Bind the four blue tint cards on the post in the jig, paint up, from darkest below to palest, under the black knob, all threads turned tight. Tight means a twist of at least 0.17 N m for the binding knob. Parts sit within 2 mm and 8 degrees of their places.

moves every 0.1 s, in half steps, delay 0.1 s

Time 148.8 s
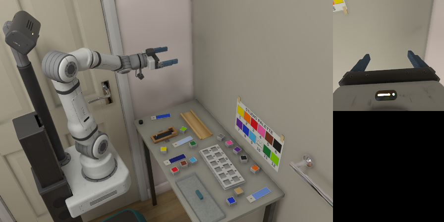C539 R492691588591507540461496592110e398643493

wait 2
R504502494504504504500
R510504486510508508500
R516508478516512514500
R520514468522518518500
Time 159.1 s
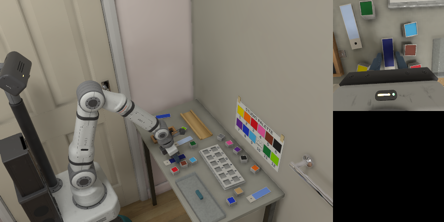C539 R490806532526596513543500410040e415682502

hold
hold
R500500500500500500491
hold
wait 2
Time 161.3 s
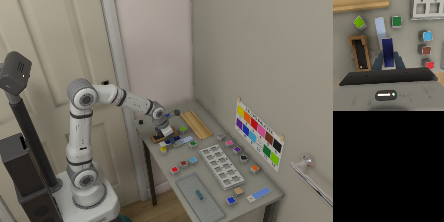C539 R484792553526596512543500410032e407680504

R477496588
R479496574
R485496554
R490498534
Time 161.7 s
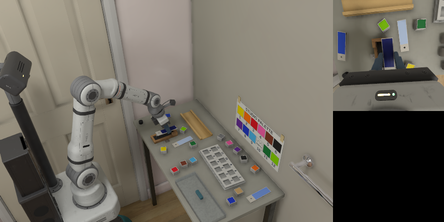C539 R479792571526596512543499410032e408682512

R496500516
hold
hold
hold
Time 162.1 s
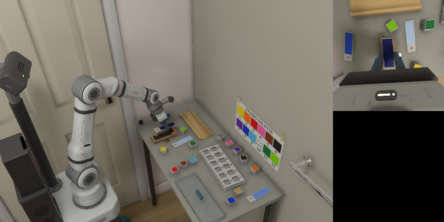C539 R478791576526596512543500410032e409682514

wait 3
R498502498502500500500
R496506498504500502500
R492512496504500504500
R490518496506500504500
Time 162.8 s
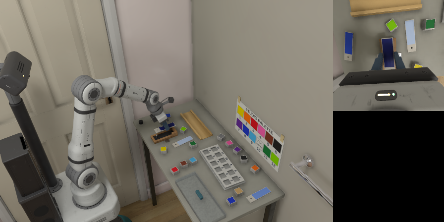C539 R478792576526596514543501410032e409682513

R490520496506500502500
R492522496504500502500
R496520498
R500518500
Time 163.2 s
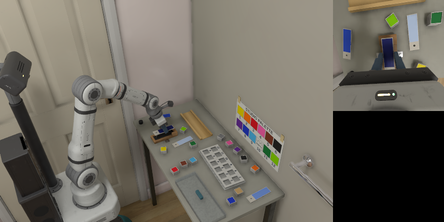C539 R476796575524596517543505410032e409683513

R500518500
R500516500
R500514500
R500512500
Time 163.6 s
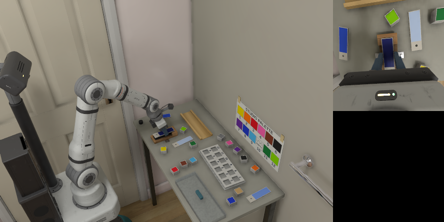C539 R476800575523596517543506410032e411683515

R500508500
R500504500
R500502500
hold
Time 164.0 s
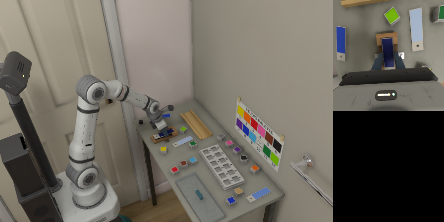C539 R476802575523596517543506410032e412684516

hold
hold
R500500500500500500508
hold
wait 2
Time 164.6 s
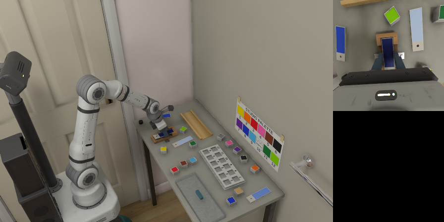C539 R476802575523596517543506410034e412684516

hold
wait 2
R500490500
R500482500
R498468504500502500500
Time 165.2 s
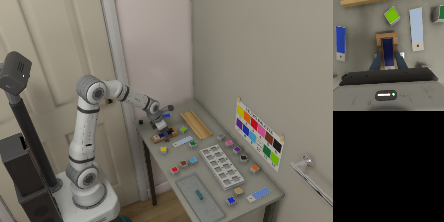C539 R476802575523596517543506410040e412684516

R498462512500504500524
R496460530500506498500
R494468548498510496500
R493482568498514496500
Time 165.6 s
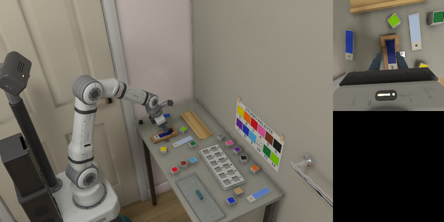C539 R475794578524595517541506409046e409683514

R491492582498518496513
R489498590498520494500
R489500592498520494500
R489506586498518496500
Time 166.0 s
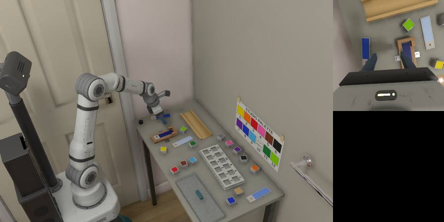C539 R473792594530595511529502404068e410686524

R491514576498514496500
R493520562500508498500
R494522548500504498500
R496518530
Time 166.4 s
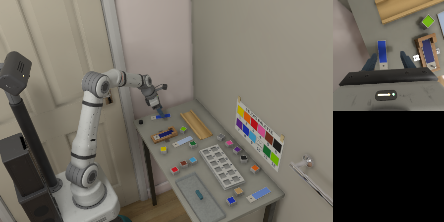C539 R471795611533594506519500402068e412692537

R496512518
R498506506502500500500
hold
hold
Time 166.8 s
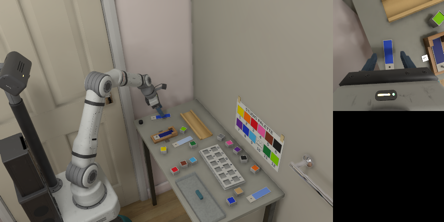C539 R470798615534594506518500402068e413695541

hold
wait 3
R500506500500500500472
R500514500
R500524500
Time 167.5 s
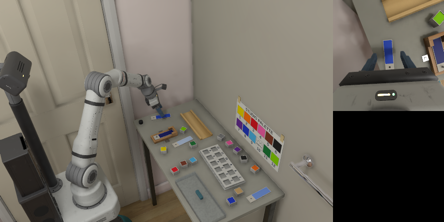C539 R470798615534594506518500402068e413695541

R500528502
R498528502
R498524500
R500516500
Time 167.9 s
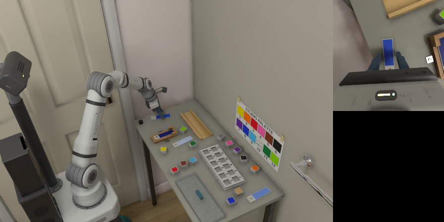C539 R470804616534594506518500402041e414697543

R500508500
R500504500
hold
hold
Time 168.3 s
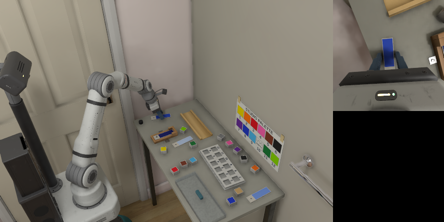C539 R470806616534594506518500402040e415697544

hold
R500498500500500500491
hold
hold
hold
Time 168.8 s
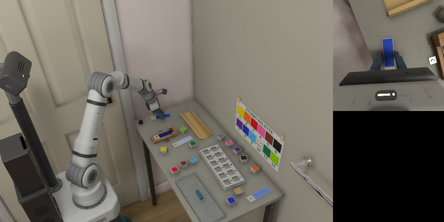C539 R470806616534594506518500402033e415697544

hold
hold
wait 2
R500494498
R500484498
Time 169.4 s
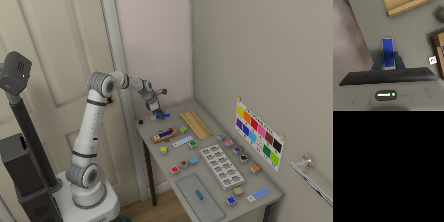C539 R470806616534594506518500402032e415697544

R500470500
R500460498
R502454488500498500500
R504454474500496500500
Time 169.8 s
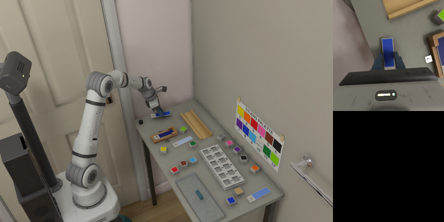C539 R470800615534594506518500402032e413695542

R508464456500492500500
R511476438500488500500
R515488422500484500500
R517494412498484500500
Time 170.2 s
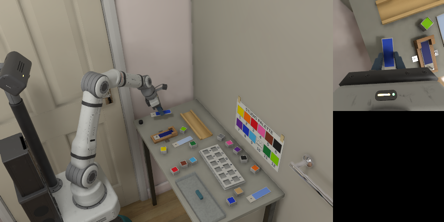C539 R472793607533594509524500403032e411690533

R517496408498484500500
R517494410500484500500
R515494420500484500500
R511496432500486500500
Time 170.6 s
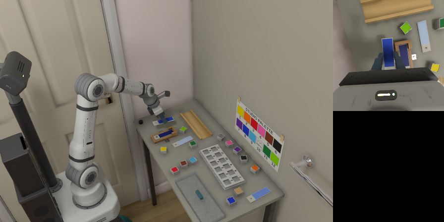C539 R476792588532594513535500406032e409684520

R508498452500490500500
R506498468
R504500486498498500500
hold
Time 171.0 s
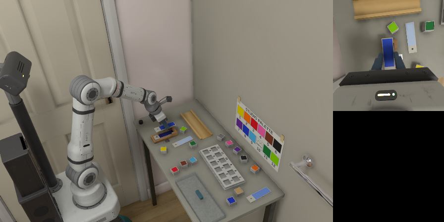C539 R478791576531594516543501409032e407682513

R500500500
hold
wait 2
R498502498
R494506498
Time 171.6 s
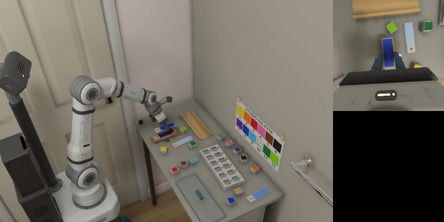C539 R478791576531594515543500410032e407682512

R492512496
R490518494
R490520496
R492522498502500500500
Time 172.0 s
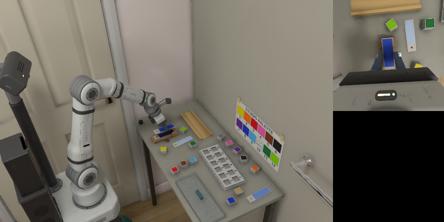C539 R476793575531594515543500410032e407682513

R496520498
R500518500
R500516500
R500516500
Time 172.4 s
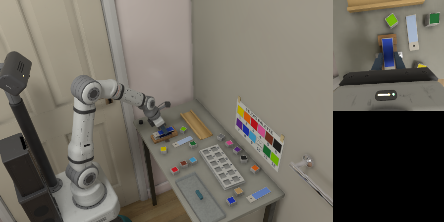C539 R475798575531594516543501410032e408682514

R500514500
R500512500
R500508500
R500506500
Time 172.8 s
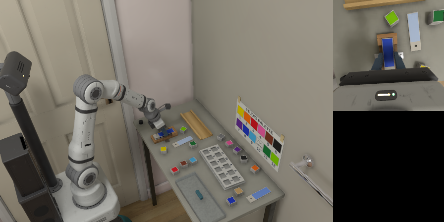C539 R475801575531594515543501410032e410683516

hold
hold
hold
hold
hold
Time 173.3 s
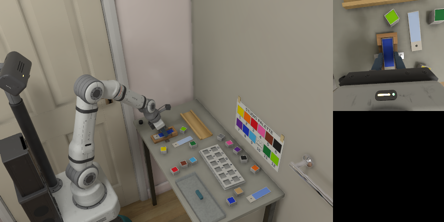C539 R475802575531594516543501410032e410683516

R500498500
R500496500
hold
R500498498
hold
R500500500
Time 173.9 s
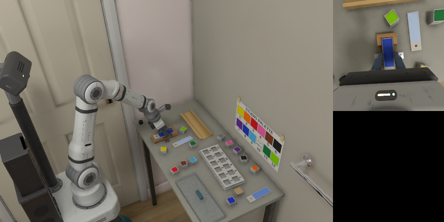C539 R476801575531594516543501410032e410683516

R500502500
hold
R500502500
hold
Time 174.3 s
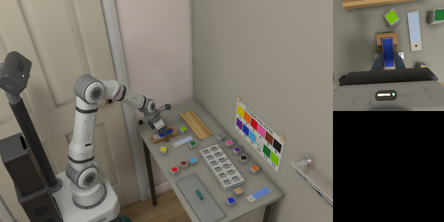C539 R476802575531594516543501410032e410683516

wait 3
R500498500
hold
R500498500
R500498502
hold
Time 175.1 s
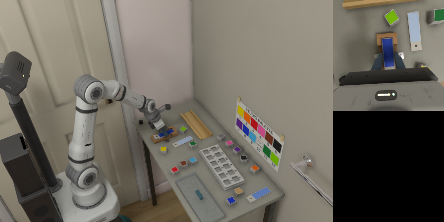C539 R476802575531594516543501410032e410683516

R500500500
R500502498
hold
R500502500
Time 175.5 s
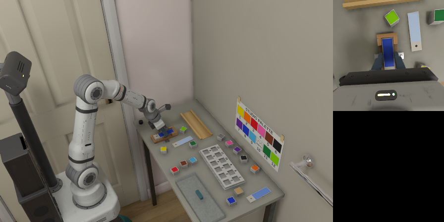C539 R476802575531594516543501410032e410683516

hold
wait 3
R500500500500500500508
hold
hold
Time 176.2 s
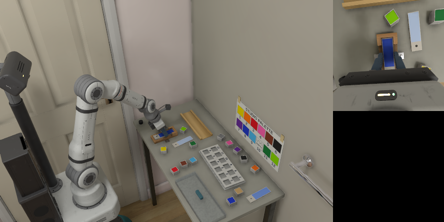C539 R476802575531594516543501410032e410683516

hold
hold
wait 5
R500490500
R500480500
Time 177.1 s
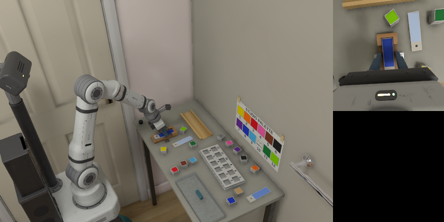C539 R476802575531594515543501410040e410683516

R504468496
R512460488500500500524
R526462474
R542470460
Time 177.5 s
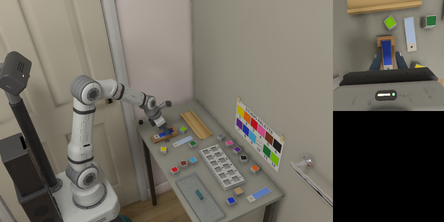C539 R477795573531594516543501410041e408682513

R557484445
R567494435500498498514
R573500429
R573500429
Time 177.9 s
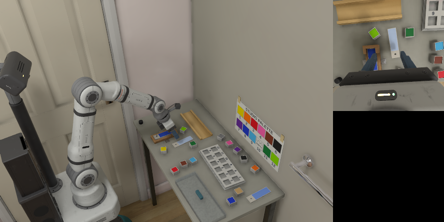C539 R490792561531594516544501410069e410682508

R573500429500500498500
R573500429
R573500429500498498500
R573500429
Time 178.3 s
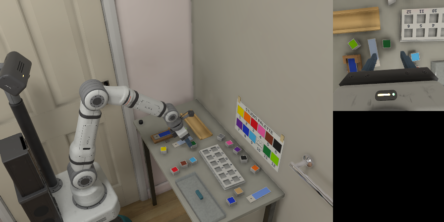C539 R506792546532593517544501410069e417683505

R573498429
R573498429500500498500
R573500429
R573500429500498498500
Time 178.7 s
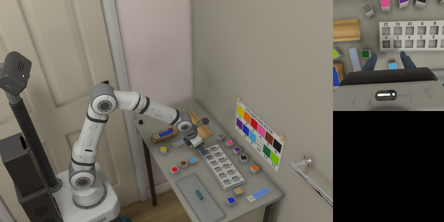C539 R522792531532593518545501411069e426686502

R573500429
R571500429
R571500429498500498500
R573500429
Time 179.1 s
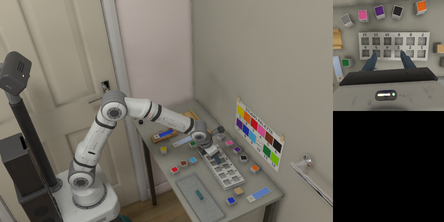C539 R538792516532593518546501411069e437691497

R573498429500500498500
R573498429500498498500
R573500429500498498500
R573500431
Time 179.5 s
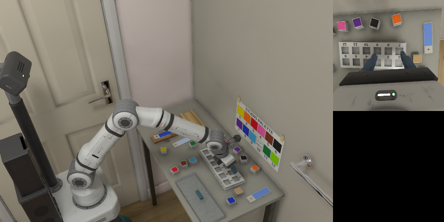C539 R554792501533593518547500412069e448698491

R571500431500500498500
R571500431
R567506433500500498500
R561512439500498498500
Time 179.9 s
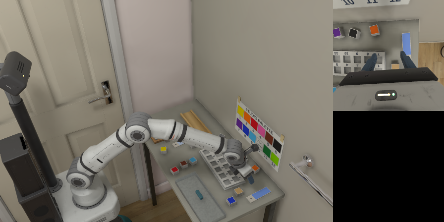C539 R569792486533592518547500412069e459709485

R552518451
R540524462500500498500
R526520478
R514514486
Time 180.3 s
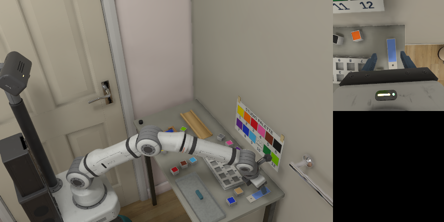C539 R580796477534592519548500412069e469722479

hold
hold
hold
hold
R500500500
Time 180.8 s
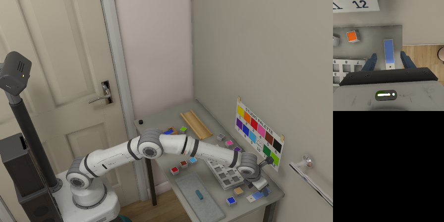C539 R581798476534592519548500412069e470724478

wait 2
R502506500500500500472
R502514500
R504524500
R504528500
R504528500
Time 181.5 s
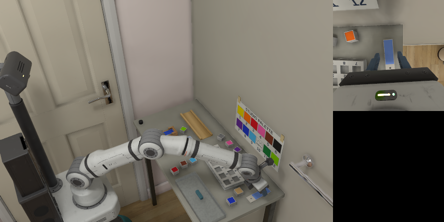C539 R581800476534592519548500412047e471726478

R500524500
R500516500
R500510500
hold
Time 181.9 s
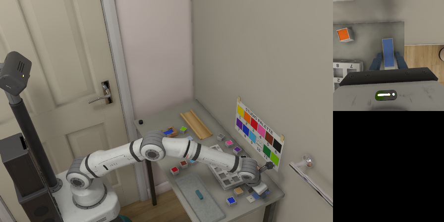C539 R582806476534592519548500412041e472728478

hold
hold
hold
R500500500500500500491
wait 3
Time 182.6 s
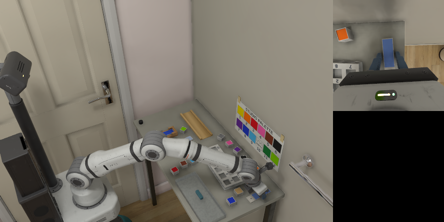C539 R582806476534592519548500412040e472728478

hold
hold
R500492500
R500482500
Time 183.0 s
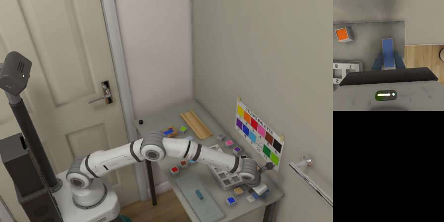C539 R582806476534592519548500412032e472728478

R500466500
R498456502
R488452510
R478454520
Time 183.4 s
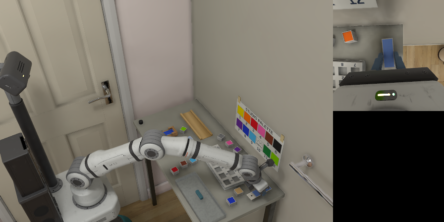C539 R582800476534592519548500412032e471726478

R460468536
R447482553500502500500
R435490565
R431494569
